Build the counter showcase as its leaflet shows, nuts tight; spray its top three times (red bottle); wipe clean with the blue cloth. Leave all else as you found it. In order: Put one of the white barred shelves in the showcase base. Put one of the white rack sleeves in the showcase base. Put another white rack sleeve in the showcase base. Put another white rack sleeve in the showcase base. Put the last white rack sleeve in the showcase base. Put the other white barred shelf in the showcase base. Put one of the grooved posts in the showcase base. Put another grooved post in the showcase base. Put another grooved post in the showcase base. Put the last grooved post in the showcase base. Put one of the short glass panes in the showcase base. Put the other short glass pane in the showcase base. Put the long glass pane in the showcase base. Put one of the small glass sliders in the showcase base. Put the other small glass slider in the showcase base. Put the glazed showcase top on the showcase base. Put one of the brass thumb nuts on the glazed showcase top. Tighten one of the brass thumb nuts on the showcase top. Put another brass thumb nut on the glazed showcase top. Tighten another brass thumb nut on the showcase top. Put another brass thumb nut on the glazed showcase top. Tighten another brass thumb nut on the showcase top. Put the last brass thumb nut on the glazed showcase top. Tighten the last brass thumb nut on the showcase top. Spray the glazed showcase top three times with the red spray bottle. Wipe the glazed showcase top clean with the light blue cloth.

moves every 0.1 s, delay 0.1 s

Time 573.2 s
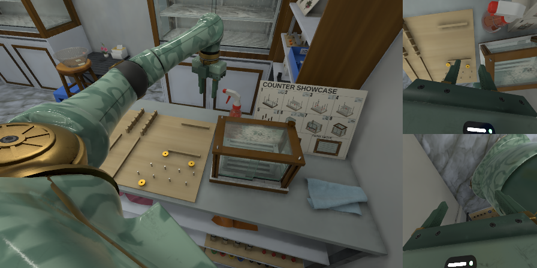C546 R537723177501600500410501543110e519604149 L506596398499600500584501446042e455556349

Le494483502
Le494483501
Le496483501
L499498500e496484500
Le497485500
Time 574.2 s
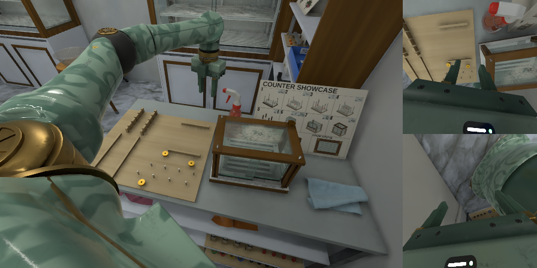C546 R537722177501600500410501543110e518604148 L506595398499600499584500445042e452540351

L500500500
L499500499500499500500
L492507496500489500500
L485516493500476500500
L479521491500468500500
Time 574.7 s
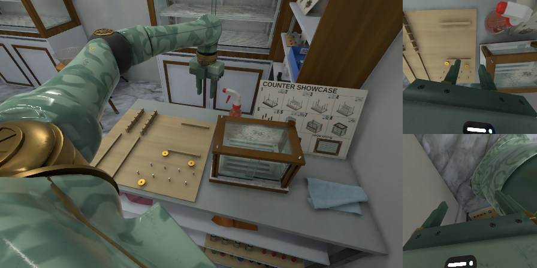C546 R537723177501600500410501543110e518604148 L503598397499600500590501457042e449540350

L477523490500464500500e474503495
L477524488500463500500e474501494
L477524488500463500500
L476524489500463500500
L476523489500463500500
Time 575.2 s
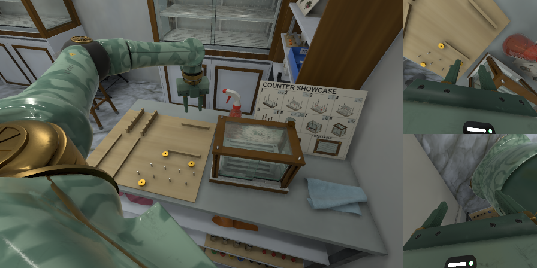C546 R537723177501600500410501543110e519604149 L490613391500600500595500532042e434543348

L477523489500463500500
L477523489500463500500
L477524488500463500500
L477524489500463500500
L477524489500463500500
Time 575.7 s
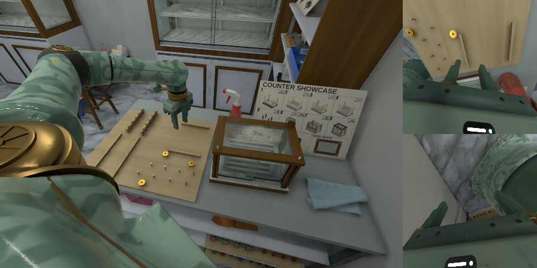C546 R537723177501600500410501543110e519604149 L477627385500600500550500586042e423546343

L476524489501463500500
L476523488501464500500
L477523488500464500500
L478527490500466500500
L481530492500470500500e497503498
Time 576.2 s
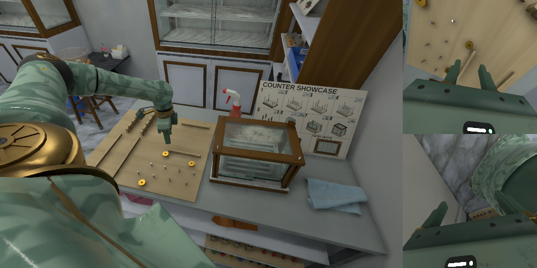C546 R537723177501600500410501543110e519604149 L465639380500600500490500599042e417548340

L488527495500481500500e504503502
L496521498500493500500
L499512499
L500504499
hold
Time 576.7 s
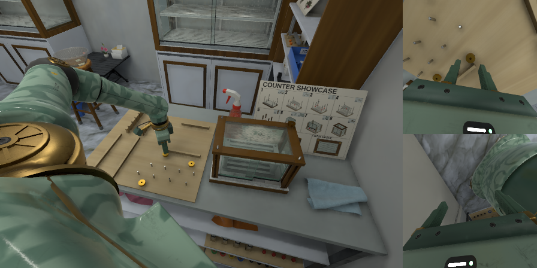C546 R537723177501600500410501543110e519604148 L461651378500600500466500594042e418550341

L500499500
L500500501
L500507501
L499515501501501500500
L499519501
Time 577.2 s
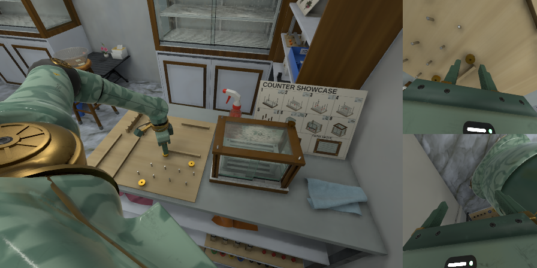C546 R537723177501600500410501543110e519604149 L461653378500600500467500594042e419551341

L499520500
L499516500
L500511500
L501506500
hold
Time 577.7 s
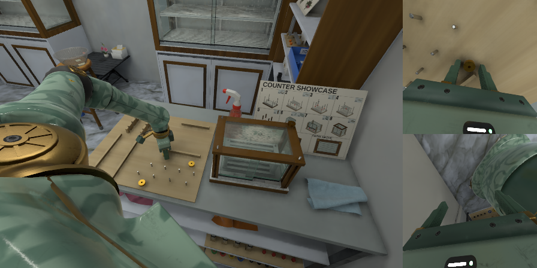C546 R537723177501600500410501543110e519604149 L461662378500600500467500594042e424555342

hold
L499499500500500500474
hold
hold
hold
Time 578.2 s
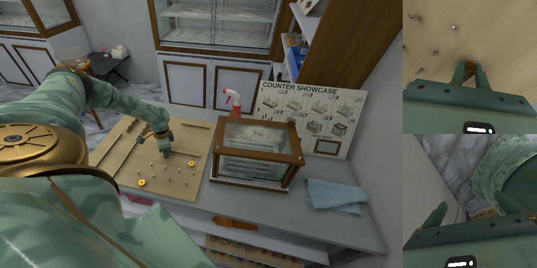C546 R537723177501600500410501543110e519604149 L460662378500600500467500594024e424556342

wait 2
L500485499
L501469499
L501457499
L501449499
L501446499499500500500
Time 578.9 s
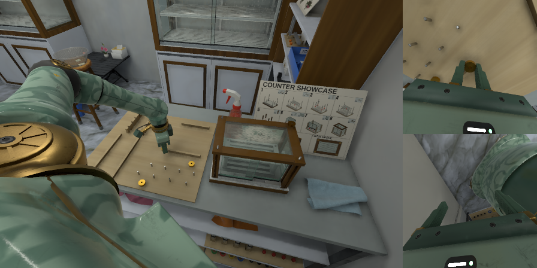C546 R537723177501600500410501543110e519604149 L460650378500600501467499595024e418550340

L501446499
L506446498499498500500
L512448496499494500500
L526458492499488500500
L539469488499482500500
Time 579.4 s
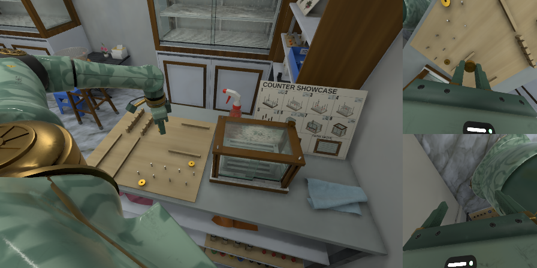C546 R537723177501600500410501543110e519604149 L463621377500600501463499593024e408544334

L548481485499478500500
L552490484500476500500e530493520
L553493484500475500500e536493520
L552493483500475500500e537494518
L552495482500475500500
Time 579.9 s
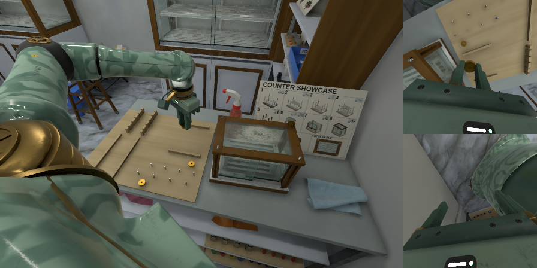C546 R537723177501600500410501543110e519604149 L488610369500600501429499570024e422541343

L552494484500475499500
L552494484500475499500
L552494483500475499500
L552493484501475499500
L552493484501475499500
